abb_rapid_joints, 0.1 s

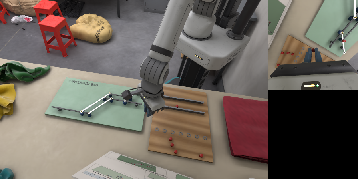R joints -19 42 99 0 39 32, 587 181 82, 0 0 -100, -24 -97 0, 11. Torso joints 525. Base. Camera 869 408 650, -42 -47 -77, -76 65 2
MoveAbsJ [-18.8,41.8,99.0,0.4,39.2,32.5], vmax, fine, tool0;
g_MoveTo 11.2;
Set_torso [524.8];
Set_base [0.0,0.0,0.0];

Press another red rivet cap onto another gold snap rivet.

MoveAbsJ [-13.7,41.0,100.9,-0.3,38.1,27.9], vmax, fine, tool0;
g_MoveTo 0.1;
Set_base [-0.1,0.0,0.0];
